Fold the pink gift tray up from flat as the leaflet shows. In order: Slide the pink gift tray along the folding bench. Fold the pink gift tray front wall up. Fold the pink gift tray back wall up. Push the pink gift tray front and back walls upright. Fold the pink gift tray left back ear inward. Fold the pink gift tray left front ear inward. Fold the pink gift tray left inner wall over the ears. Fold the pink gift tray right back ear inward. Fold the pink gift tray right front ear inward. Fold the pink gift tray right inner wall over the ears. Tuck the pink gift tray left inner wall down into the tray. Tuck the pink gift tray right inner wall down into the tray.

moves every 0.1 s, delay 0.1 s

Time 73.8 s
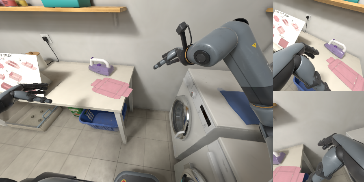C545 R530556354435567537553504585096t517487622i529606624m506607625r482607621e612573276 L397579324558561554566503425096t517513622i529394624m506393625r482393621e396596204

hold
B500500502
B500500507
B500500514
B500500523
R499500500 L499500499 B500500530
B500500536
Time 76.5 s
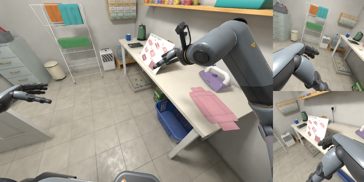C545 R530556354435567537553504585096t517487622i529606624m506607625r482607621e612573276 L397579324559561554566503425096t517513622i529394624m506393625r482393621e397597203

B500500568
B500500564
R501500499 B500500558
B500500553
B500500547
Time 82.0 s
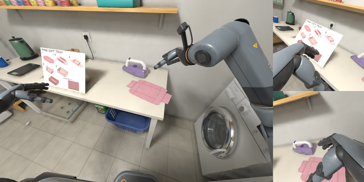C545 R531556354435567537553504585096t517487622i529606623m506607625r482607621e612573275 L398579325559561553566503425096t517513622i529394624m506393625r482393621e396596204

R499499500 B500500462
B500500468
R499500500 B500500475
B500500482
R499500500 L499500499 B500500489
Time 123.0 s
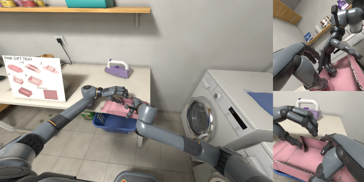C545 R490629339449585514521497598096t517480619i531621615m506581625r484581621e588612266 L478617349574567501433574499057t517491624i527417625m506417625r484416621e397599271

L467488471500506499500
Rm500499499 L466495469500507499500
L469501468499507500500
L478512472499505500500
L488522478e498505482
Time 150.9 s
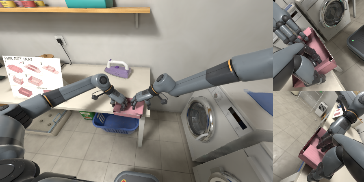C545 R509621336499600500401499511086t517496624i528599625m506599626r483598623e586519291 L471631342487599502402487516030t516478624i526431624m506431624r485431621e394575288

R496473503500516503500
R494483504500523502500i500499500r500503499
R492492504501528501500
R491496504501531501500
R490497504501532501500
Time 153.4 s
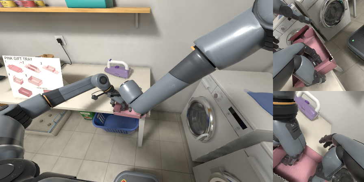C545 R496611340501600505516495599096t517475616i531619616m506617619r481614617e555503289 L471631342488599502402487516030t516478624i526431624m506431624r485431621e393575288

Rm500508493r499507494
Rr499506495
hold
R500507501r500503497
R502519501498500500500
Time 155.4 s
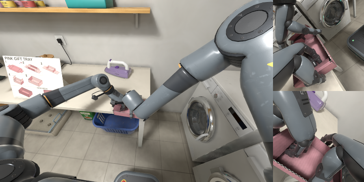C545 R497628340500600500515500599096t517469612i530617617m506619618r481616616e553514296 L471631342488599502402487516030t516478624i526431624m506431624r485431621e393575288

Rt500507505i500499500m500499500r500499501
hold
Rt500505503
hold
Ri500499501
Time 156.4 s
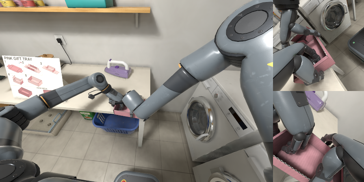C545 R497628340500600500515500599096t516478618i530615617m506617617r481614617e553514295 L469629342495600501402494519012t517465621i525436623m506435623r486434620e392575285

Ri500500501 L497504500499503496500t501489496i499509497m500505499r500502500
L498505501499502498500t501492498i499509498m500505500
Ri500498500r500499501 Lm500504500r500502500
Ri500498501m500499501 L499499500t501491497i499511497m500505499r500502500
L500497500t501489496i499512496m500506498
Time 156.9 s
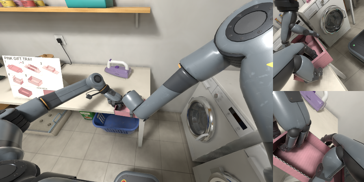C545 R497628340500600500515500599096t517479618i530614618m506616618r481612618e553514295 L468631342500600500403500523002t518458620i525440623m506440623r486436620e392577284

L500497500t501488496r500502500
L500498500m500506498
Rt500502500 L499498500t501487495i499512496r500502500
Lm500507498
Rt500505501i500495502m500497502r500497501 Lr500502500
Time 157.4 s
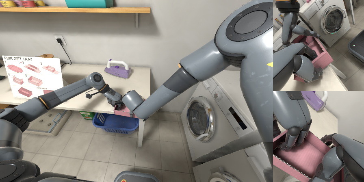C545 R497628340500600500515500599096t517480618i530615618m506615619r482612619e553514295 L468629342500600500403500523001t517459621i525441623m506441623r486439620e392576284

Rr500496502
Lt501486495i499513495m500508497r500502500
Rt499503502i500497502
Rt499504502i500496502m500499501
Rt500503501i500498501m500499500 L500501500i499513495m500508496r500502500
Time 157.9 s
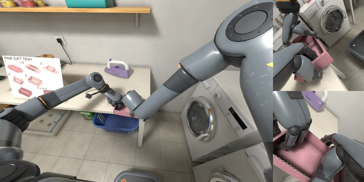C545 R497628340500600500515500599096t517482619i530613619m506612621r482609620e553514295 L468629342500600500403500523001t517459621i525441623m506442624r486441620e392576284

Rt500501500i500499500m500500499r500500499 L500504500
Rt500499499i500501499m500502499r500501499 L500506500
L499507500m500508496r500502499
L499506500
L500505500
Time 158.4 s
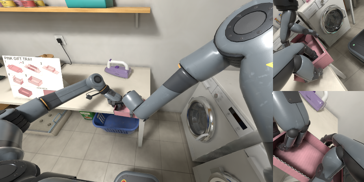C545 R497629340500600500515500599096t517482618i530614618m506614620r482610619e553514295 L468632342500600500403500523001t517459622i525442623m506443623r487443620e392577284

hold
Lt501485494m500509496
hold
hold
L500506499
L500508499
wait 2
L499509500
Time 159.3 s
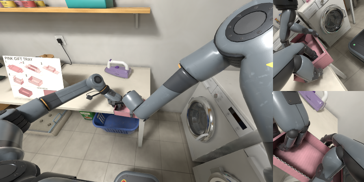C545 R497628340500600500515500599096t517482618i530614618m506614620r482610619e553514296 L468632343500600500403500523001t517460622i524442623m506443623r487443620e392578285

L499510500
hold
Lm500509495r500500501
hold
hold
L500509499500500504500t501485495r500503499
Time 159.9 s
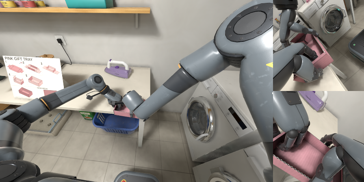C545 R497628340500600500515500599096t517482618i530614618m506614620r482610619e553514296 L468632343500600500403500523000t517460622i524443623m506444623r487443621e392578285

L500509499501500507500
L500509500501500508500
L499509500500500507500
Lt502482493i499509497r500501500
L498509500
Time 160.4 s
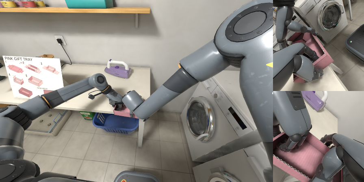C545 R497628340500600500515500599096t517482618i530614618m506614620r482610619e553514296 L468632343491600502403491523001t516462623i524444622m506445622r487445620e393576287

hold
hold
L499506500t501491497i500504498m500504498
L500503500t499500500i500501500m500501500r500500499
L500500500500500501500t500501500i500499500m500499500r500499500
L499498500501499501500t500501500i500498500m500498500r500498500
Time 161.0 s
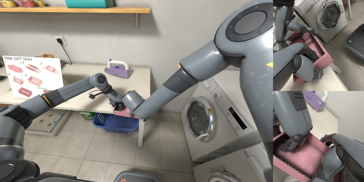C545 R497628340500600500515500599096t517482618i530614618m506614620r482610619e553514296 L468632342490599501403490523003t516463623i524444623m506444622r487445620e393575287

Ri500499500 L499496500501499501500t500501500i500498500m500498500r500497501
L501494500501499501500t500502500i500497500m500497500r500496500
L506496499501497502500t500512500i501489501m500490501r499491500
L510500497500495502500t501515500i501485501m500489501r499491500
Ri500499501 L508506498500496501500t501514500m500491502r499490501
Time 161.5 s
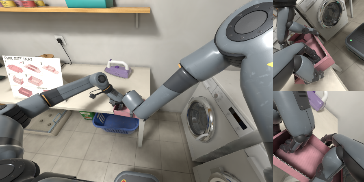C545 R497628340500600500515500599096t517481618i530614618m506614620r482610619e553514295 L470630342487599503403487519018t516471623i525436623m506437623r486438620e393574287

L503509499t501506500i500495501m500494501r499493501
L500507500t500500501i500501501m500497501
L499507500
Lt500497500
Rr500500501 Li500497502
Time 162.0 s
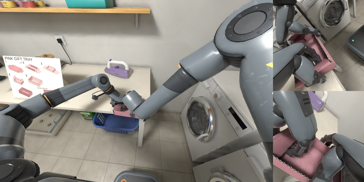C545 R497628340500600500515500599096t517481618i530614619m506614620r482610619e553514296 L471631342488599502402487517032t517479624i526431624m506430624r485429621e394575288

Lm500498501
Li500496502
Ri500499500r500499500 Lt500497499m500499500
Rt501501500 Li500495501
L498507500t500501500i501490501m500496500r500496500
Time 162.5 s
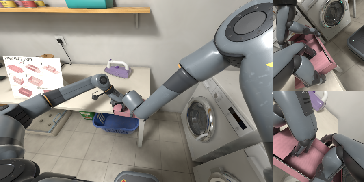C545 R497628340500600500515500599096t517482618i530613619m506614620r482611620e553514296 L471631342488599502402488517032t517479624i525432625m506429625r485429621e394575288

L499504500t500508500i502482500m500491500r499490500
L501501500500500500500t500510500i502480500m500491500
Rr500499500 L502498499499502497500t500510500i502479500m500491500
L503496499499502493500t500507499i501485499m500496500
L503494501499501489500t500503500i500498500m500499500
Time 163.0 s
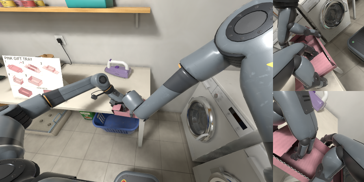C545 R497628340500600500515500599096t518482618i530613618m506614620r482610619e553514295 L472630341491600501402491518057t517489624i527411625m506418625r484420621e393575287

Rt499500500 L502493502498500486500i499507500m500501500
L501493502497500485500t500498500i499510500
L500493503497500485500t500497500
L499493504497500485500t500496500
Ri500500501 L497493504497500484500t500496500
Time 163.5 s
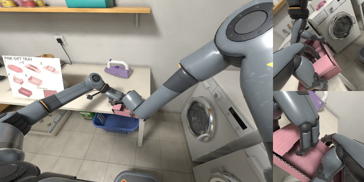C545 R497628340500600500515500599096t517482618i530613618m506614620r482610619e553514295 L473626343518598497403518518056t517490623i527418624m506419625r484419621e392580283

L497493504497500484500t500496500
L497494503497500485500t500496500
L498496502498500488500t499496500
L499499501498500492500
Rt501500500i500498500 L499500501499500496500
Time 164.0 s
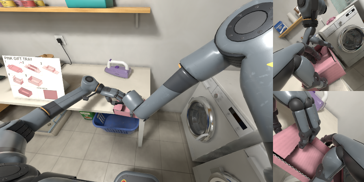C545 R497628340500600500515500599096t517482618i530615618m506614620r482610619e553514295 L473623344543590492412544517052t517488623i527419624m506419625r484419621e393587279

Ri500497500 L500500500
hold
hold
hold
Ri500499501 L499500500500501501500t500499500i500505500m500504500r500505500
L498500500500501502500t501500500i499510500m500510500
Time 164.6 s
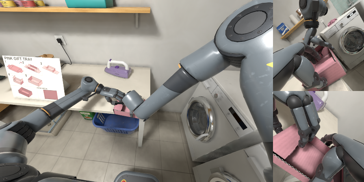C545 R497628340500600500515500599096t517482618i530613618m506614620r482610619e553514295 L473623344545589491413546516052t516487623i527419624m506419625r484419621e393588279

L496500501501500502500t501496500i500502500m500501500
Ri500499501 L496501502501500503500t501488499i500503500m500500499
L496501502501500505500t501478497i500505499m500500499
L497501502501500506500t501475495i499510499m500504499
L499500501502500509500
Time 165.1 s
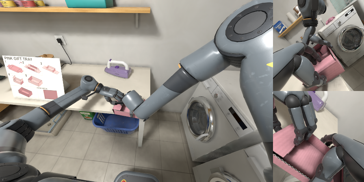C545 R497628340500600500515500599096t517482618i530614619m506614620r482610619e553514295 L471623345540591492410540518037t517478623i526426624m506423624r485424621e393586279

Rt500500501i500499500 L501501501502500512500t501484495i499511498m500509499r500505500
L501502501502500512500t501491498i499510498m500508499r501509500
L501504501502500510500t500495499m500507499r501509500
L502505501502500509500t500501501i500503500m500503500r501508500
L502504500502500508500t499504502i500500501m500501501r500505500
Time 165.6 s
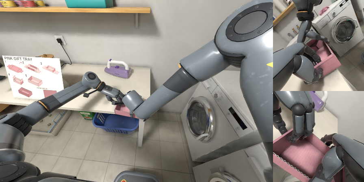C545 R497628340500600500515500599096t517481618i530614618m506614620r482610619e553514295 L470625346522598496404522519009t518461620i525437623m506433623r486432621e392581283

Rt500501500i500498501 L501502500501500505500t499505502i500499501r500504500
Lt499505502i500499501r500503500
Lr500503500
Lt500509502i500495501m500498501r500496499
Lt500510502i501492501m500495501r499491499
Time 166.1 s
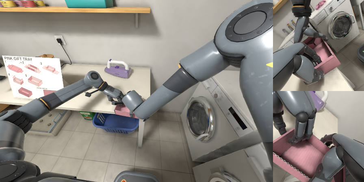C545 R497629340500600500515500599096t517482618i530613619m506614620r482610619e553514295 L470626346514599497403514519015t517467622i525436624m506434624r486437621e393579284

Rt500500499 Lt500509501i501494500r499491499
L500502500501501503500t500495500i499506500m500505500r500499500
Ri500499500 L499506500502502507500t500493500i499513500m500501500r500499500
L499508500502502509500i499507500m500499500r500499501
L499508500502503508500t500495500i500496499
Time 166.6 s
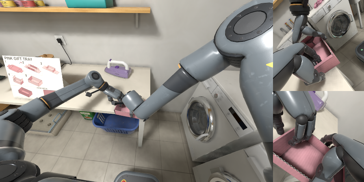C545 R497629340500600500515500599096t517482617i530613619m506614620r482610619e553514296 L470627346509600498403509521020t517471624i525435625m506434625r485431621e393578285

Rt499500500 L500506500501504506500t500495500m500498500
Ri500501500 Lt500497500i500497500r500501500
L500500500t500496498i499509499m500502499
Rt499501501 L500498500t501489495i499515497m500505498r500503499
L500497500t502480491i499518495m500507498r500504499
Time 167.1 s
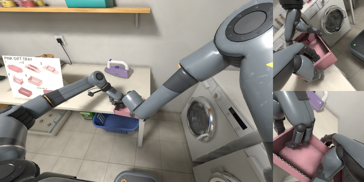C545 R497628340500600500515500599096t517481617i530614618m506614620r482610619e553514295 L469630346500600499403500525016t517465624i525434625m506430624r485429621e395577287

Rt500501501 Lt503480491i499514495m500506498
Ri500499501 L501498500t503483493i499510496m500504499r500503500
Li499511496
Ri500498501 Li499512496r500502500
Lm500501500r500502500
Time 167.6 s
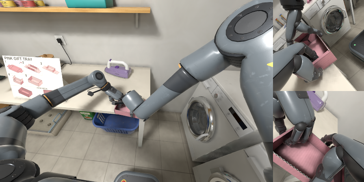C545 R497628340500600500515500599096t516482618i530615618m506614620r482610619e553514295 L469629346500600500403500524003t517459621i525441624m506438622r486434621e394577287

Rt501501500i500497501 Lt502484493i499513495r500502500
Lt502483493m500502500r500502500
Rt502500500 Li499514495r500502500
Rt501494499i500503497m500504497r500505498 L500501500r500502500
Rt501488496i501508494m500509494r499508495 L500503500m500501500r500502500
Rt501488494i501510492r499513491 L500506500
Rt501492494i501507496m500506496 L499507500t503483493i499515495m500502500r500502499
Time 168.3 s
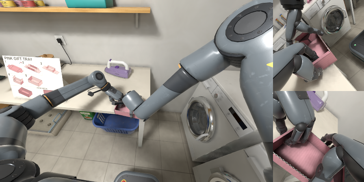C545 R497628340500600500515500599096t517474616i530618615m506619617r481615616e553514295 L469630346501600500403501524001t516458621i525441624m506439622r486438620e395577287

Ri500502499 L499506499
Rt500499498 L500506499
R499495501i500499501 L499506499500500501500
R496484502499502500500
R493475497498502500500t499502502
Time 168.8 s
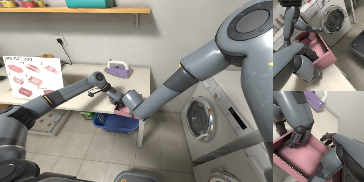C545 R496627340500600499516501599096t518468610i531622612m506623614r480623610e553514295 L469631346501600500403501524001t516458621i525442625m506440623r486439620e395577288

R489473486496501501500e499480487 L499506499
R488478473496501501500t499502502e498481486
R488489461496500500500e496486489
R489497457497500500500e494490492 Li499515494m500503499
R487499460497500500500e491493494
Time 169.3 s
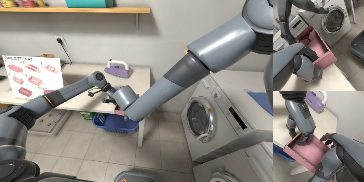C545 R491616327499600493517507598096t517470613i531622613m506623614r480623610e553505290 L469630347501600500403501524001t516459621i525442625m506440623r486439620e395577288

R481500467497500500500e486497497
R470501477497500500500e477503500
R464503488e473508502
R466504497e475510502
R471504505e480511503
